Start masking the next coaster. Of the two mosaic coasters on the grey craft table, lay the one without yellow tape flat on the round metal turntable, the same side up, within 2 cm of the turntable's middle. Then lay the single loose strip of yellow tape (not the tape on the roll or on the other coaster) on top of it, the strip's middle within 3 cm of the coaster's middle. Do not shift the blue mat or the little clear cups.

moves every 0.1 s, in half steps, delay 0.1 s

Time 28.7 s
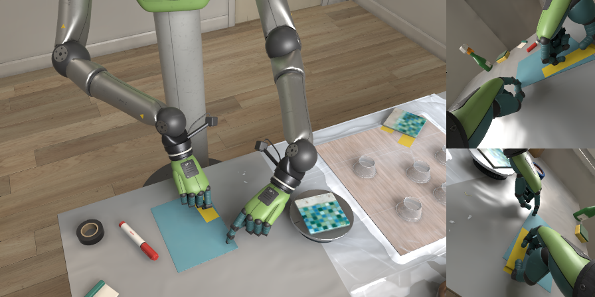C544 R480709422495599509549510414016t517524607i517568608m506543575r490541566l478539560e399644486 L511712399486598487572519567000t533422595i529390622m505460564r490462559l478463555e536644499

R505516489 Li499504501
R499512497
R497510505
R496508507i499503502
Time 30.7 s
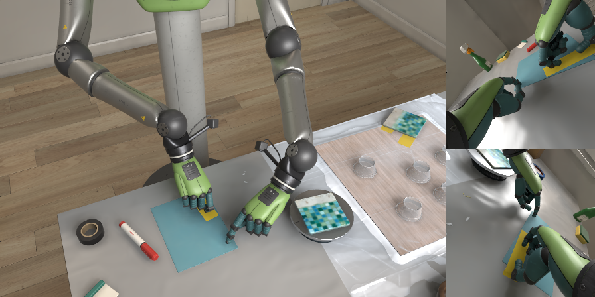C544 R481710422496600508550509414018t517524607i516572609m506543575r490541566l478539560e400645486 L511712399486598487572519567000t533422595i529390622m505460564r490462559l478463555e536644498

R491512509i501494500
R491512509 Li497503501
hold
Ri500496499
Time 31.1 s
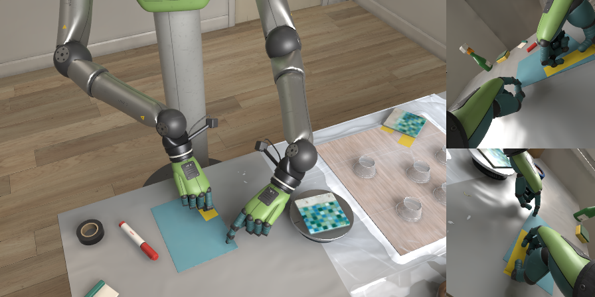C544 R480710423496600508550509414017t517524607i517570608m506543575r490541566l478539560e399645486 L511712399486598487572519567000t533422595i529390622m505460564r490462559l478463555e536644498

hold
hold
R495510506
Li498504501
R494510508
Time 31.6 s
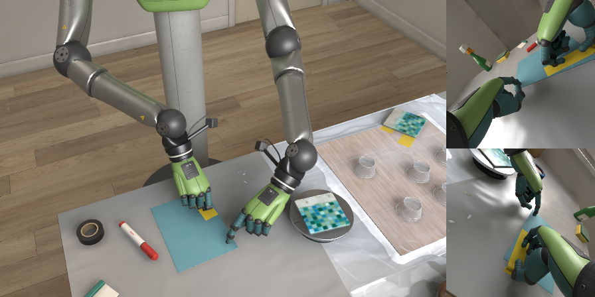C544 R480710423496600508550509414017t517524607i517569607m506543575r490541566l478539560e399645487 L511712399486598487572519567000t533422595i528390621m505460564r490462559l478463555e536644498

Ri500498500
R494510508e495498497
R494510508
R494510508
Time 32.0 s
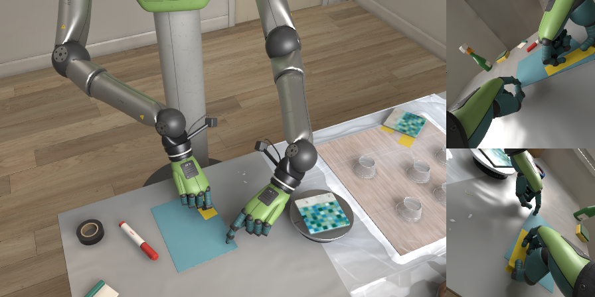C544 R480710424496600508549509414017t517524607i517569607m506543575r490541566l478539560e398645486 L511712399486598488572519567000t533422595i528390621m505460564r490462559l478463555e536644498

R494510508 Li498505502
R494510508
R493510510i500497501
hold
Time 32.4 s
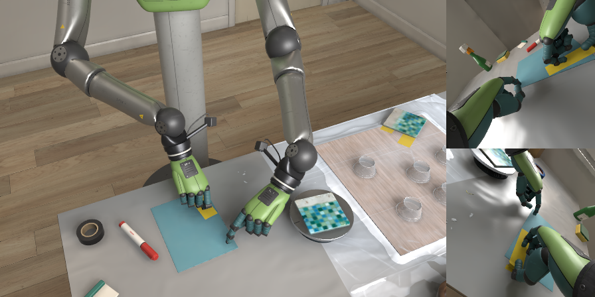C544 R479710424496600508550509414017t517524607i517569607m506543575r490541566l478539560e397645486 L511712399486598487572519567000t533422595i528390621m505460564r490462559l478463555e536644498

R494510508 Li499504502
hold
hold
hold
R496502504i500498500
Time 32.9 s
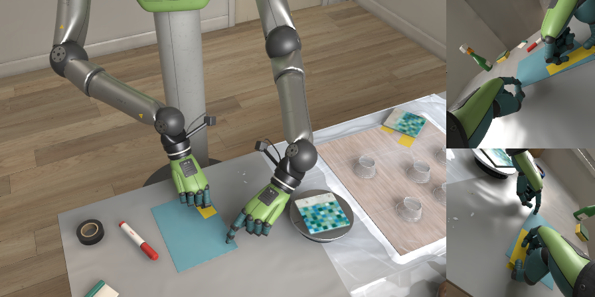C544 R479710425496600508550509414017t517524607i517569608m506543575r490541566l478539560e396645487 L511712399486598487572519567000t533422595i529390621m505460564r490462559l478463555e536644498

R496492504499500502500
R496478507493500496500
R496470513487500494500i500501500
R490482524486500493500i500502500
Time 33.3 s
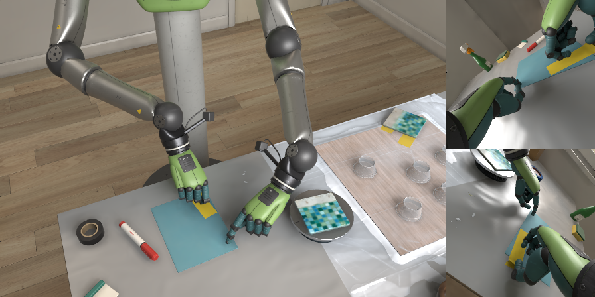C544 R478707426497600505550505413016t517524607i517568608m506543575r490541566l478539560e394645487 L511712399486598487572519567000t533422595i529390622m505460564r490462559l478463555e536644498

R488500532487498491500
R491518527 Li498504502
R496526513498500499500
R499524506 Li498504501
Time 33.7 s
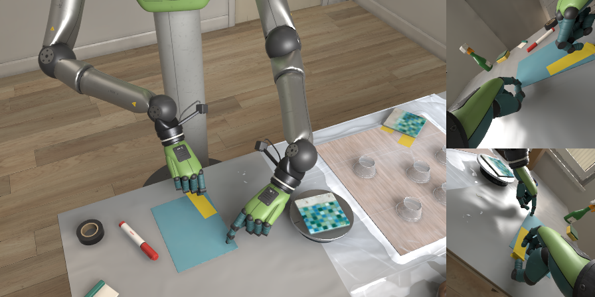C544 R476708431502600497550496414017t517524607i517569608m506543575r490541566l478539560e386649492 L511712399486598487572519567000t533422595i529390622m505460564r490462559l478463555e536644498

R499516502 Li498503501
R500508500
Li498504501
hold
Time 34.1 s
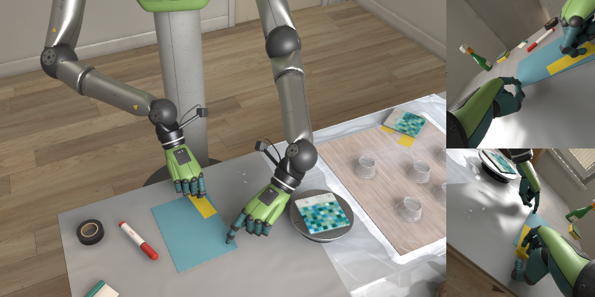C544 R476711432502600497550496413017t517524607i517569608m506543575r490541566l478539560e387650493 L511712399486598487572519567000t533422595i529390621m505460564r490462559l478463555e536644499

Rt501505500i501495500
R501500498
Ri501495500
Rt500502500i500495500
Ri500495500
